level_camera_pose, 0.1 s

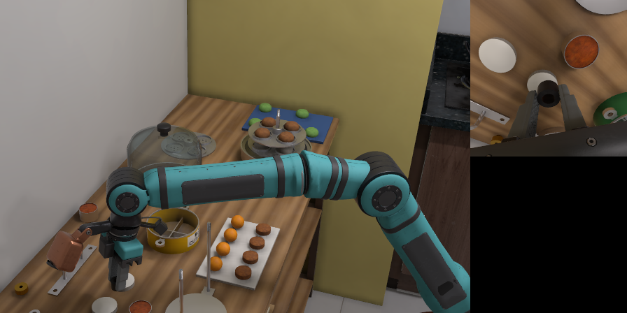R -234 934 1046, -14 98 -10, 57 0 -82, 27. Camera 1019, 1 50 86, 100 -3 0
R441734511486598490557500418027

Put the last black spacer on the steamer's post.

R450727526486599490557500418021
